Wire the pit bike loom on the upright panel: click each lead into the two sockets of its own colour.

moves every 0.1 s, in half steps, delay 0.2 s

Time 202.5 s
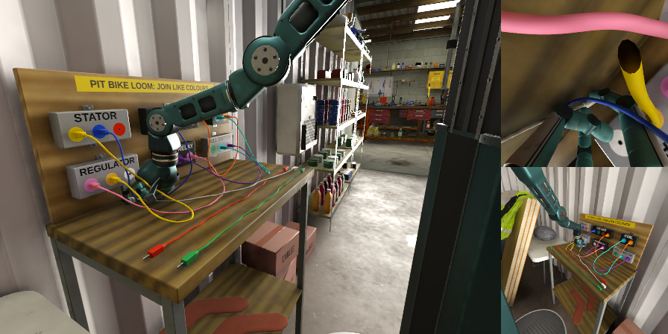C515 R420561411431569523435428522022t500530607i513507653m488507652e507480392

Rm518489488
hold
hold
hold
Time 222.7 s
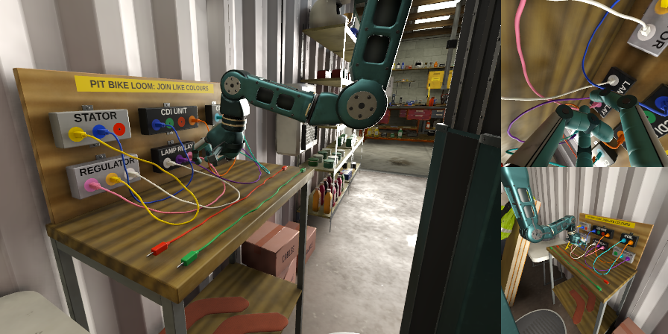C515 R472540425445564554455423545027t500530607i516509652m484509652e558501384

R604518542498556501500
R599520554498556501500
R593520562499554498500
R589518568499554498500
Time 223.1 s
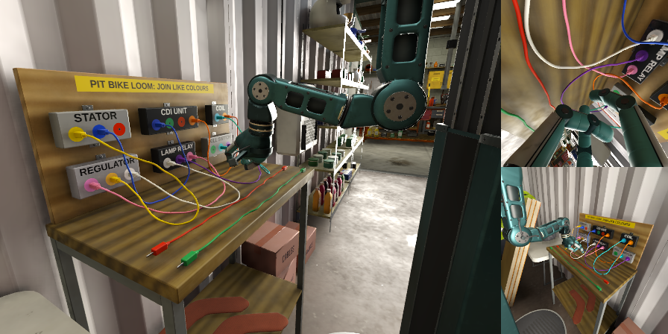C515 R496544433470565570475424560027t500530607i515509653m484509652e570501380

R586520573500556500500
R583520576500556500500
R581520576498554501500
R580520579498554501500
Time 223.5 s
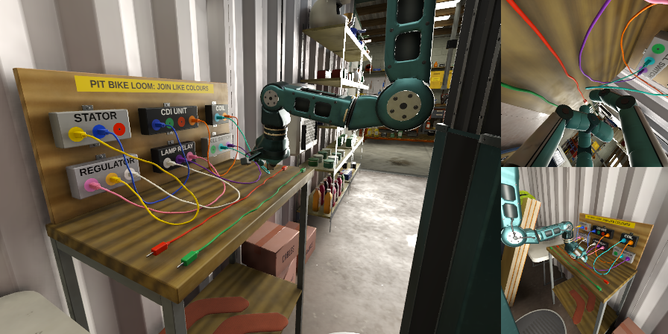C515 R515548447499565576500424565027t500530607i515509653m484509652e570501378

R576522575498552499500
R569520571499548498500
R558516562500540500500
R548514550500532500500
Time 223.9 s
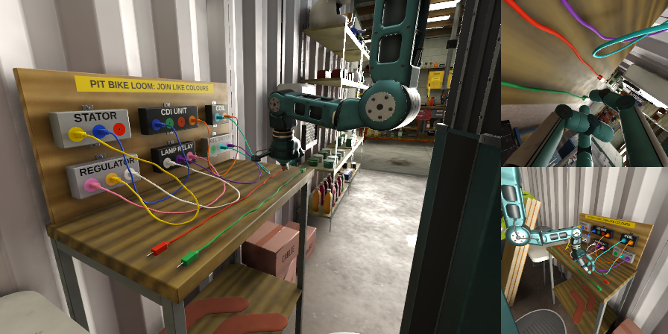C515 R532552462527567570524425562027t500530607i515509653m484509652e564501382

R535510535500522500500
R524506524500516500500
R512502513
hold
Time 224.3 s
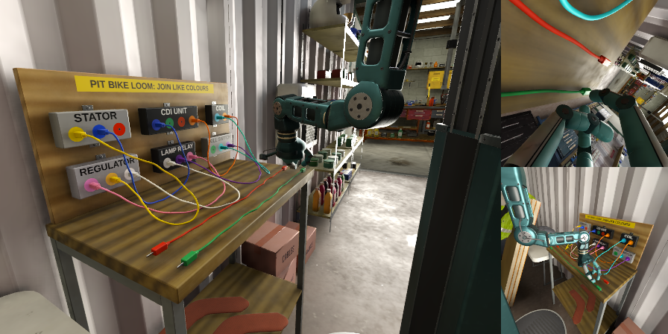C515 R541555470539567564535426557027t500530607i515509653m484509652e560501388

R500500500500500500500
hold
R500502500
R504506505
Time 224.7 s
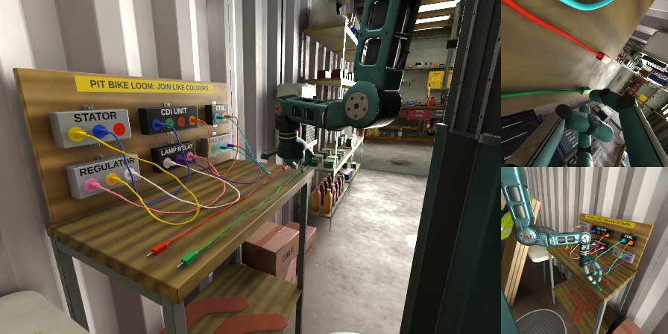C515 R542555471539567563536426556027t500530607i515509653m484509652e560501388

R507512510
R508518512
R507522510
R505520509499500498500
